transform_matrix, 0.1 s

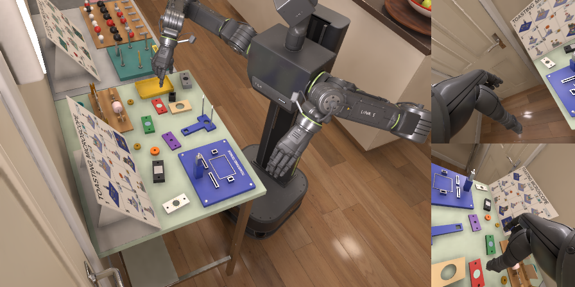R 411 -279 198, 0 -1 -100, 91 41 0, 48, tips 13 -2 104, 13 81 105, 5 37 63, -8 34 56, -18 33 50. L 470 280 297, 0 0 -100, -100 4 0, 81, tips 13 10 103, 18 -89 104, 3 -90 105, -11 -90 102, -24 -88 86. Base. Camera 1048 530 1046, -49 -42 -76, -70 71 6
right matrix: -0.407 0.913 0.003 0.411 0.913 0.407 -0.006 -0.279 -0.007 0.000 -1.000 0.198; gripper: 0.048; thumb: 0.013 -0.002 0.104; index: 0.013 0.081 0.105; middle: 0.005 0.037 0.063; ring: -0.008 0.034 0.056; little: -0.018 0.033 0.050
left matrix: -0.039 -0.999 -0.002 0.470 -0.999 0.039 0.001 0.280 0.000 0.002 -1.000 0.297; gripper: 0.081; thumb: 0.013 0.010 0.103; index: 0.018 -0.089 0.104; middle: 0.003 -0.090 0.105; ring: -0.011 -0.090 0.102; little: -0.024 -0.088 0.086
base: 0.000 0.000 0.000

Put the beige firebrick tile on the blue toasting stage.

right matrix: -0.584 0.812 -0.004 0.391 0.812 0.584 0.000 -0.279 0.002 -0.004 -1.000 0.160; thumb: 0.013 -0.003 0.104; index: 0.013 0.080 0.105
left matrix: -0.038 -0.999 -0.002 0.470 -0.999 0.038 0.001 0.280 -0.001 0.002 -1.000 0.297
